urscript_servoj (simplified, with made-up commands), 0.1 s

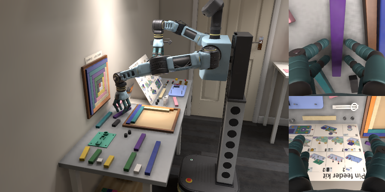R joints 112 26 -88 101 111 -97 -13, 409 -43 305, 0 0 -100, 0 100 0, 112, tips 19 -66 131, 19 66 131, -19 66 131, -19 -66 131. L joints 87 29 -113 60 101 -67 11, 584 235 26, 0 0 -100, -95 30 0, 28, tips 18 22 131, 19 -22 131, -19 -22 131, -19 22 131. Torso joints 696. Base. Camera 93 1489 675, 24 -89 -38, -97 -26 -1
right: servoj([1.9488, 0.4496, -1.5424, 1.7599, 1.9416, -1.6926, -0.2331])
right: rq_move(0)
right: set_thumb([0.019, -0.066, 0.131])
right: set_index([0.019, 0.066, 0.131])
right: set_middle([-0.019, 0.066, 0.131])
right: set_ring([-0.019, -0.066, 0.131])
left: servoj([1.5210, 0.5121, -1.9784, 1.0451, 1.7597, -1.1752, 0.1998])
left: rq_move(191)
left: set_thumb([0.018, 0.022, 0.131])
left: set_index([0.019, -0.022, 0.131])
left: set_middle([-0.019, -0.022, 0.131])
left: set_ring([-0.019, 0.022, 0.131])
set_torso([0.696])
set_base([0.000, 0.000, 0.0000])

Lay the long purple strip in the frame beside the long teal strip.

left: servoj([1.5018, 0.5043, -1.9767, 1.0278, 1.7548, -1.1624, 0.1928])
left: set_thumb([0.018, 0.021, 0.131])
left: set_middle([-0.019, -0.021, 0.131])
